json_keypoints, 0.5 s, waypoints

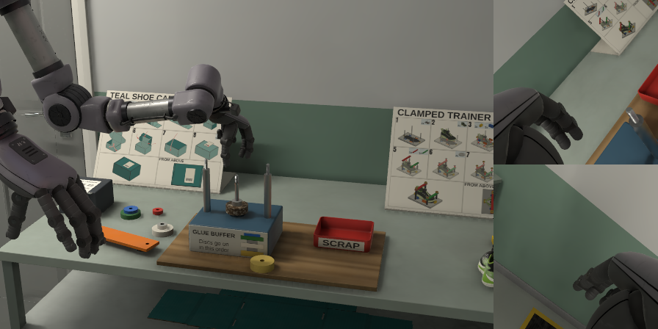R 487 -386 390, 0 0 -100, 100 0 0, 96, tips 15 -12 123, 26 105 124, 5 106 125, -16 106 122, -40 102 103. L 509 412 237, -1 0 -100, -34 -94 1, 60, tips 15 -9 125, 24 -85 125, 5 -85 125, -11 -40 66, -27 -38 60. Base. Camera 928 -1095 763, -24 91 -33, 97 25 0
{"right": {"points": [486.9, -385.9, 509.6, 429.0, -386.0, 389.6, 545.0, -386.0, 389.7], "thumb": [15.0, -12.1, 123.1], "index": [25.9, 105.4, 124.4], "middle": [5.0, 106.3, 125.3], "ring": [-16.1, 106.2, 121.7], "little": [-39.7, 102.0, 103.2]}, "left": {"points": [509.5, 412.6, 357.2, 495.0, 374.5, 237.5, 522.3, 450.1, 237.0], "thumb": [15.1, -9.4, 124.5], "index": [23.9, -84.7, 125.3], "middle": [5.0, -84.9, 125.4], "ring": [-11.3, -40.2, 66.1], "little": [-27.0, -37.6, 59.8]}, "base": [0.0, 0.0, 0.000]}

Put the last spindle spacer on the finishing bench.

{"right": {"points": [486.8, -386.1, 509.6, 428.9, -386.1, 389.6, 544.9, -386.1, 389.7]}, "left": {"points": [511.5, 411.9, 323.4, 497.7, 373.9, 203.4, 525.2, 449.7, 203.3], "thumb": [15.8, -8.4, 124.5], "index": [24.0, -84.6, 125.3], "middle": [5.0, -83.9, 125.4], "ring": [-11.4, -40.2, 65.6], "little": [-27.1, -37.5, 59.4]}, "base": [-0.1, 0.1, 0.000]}
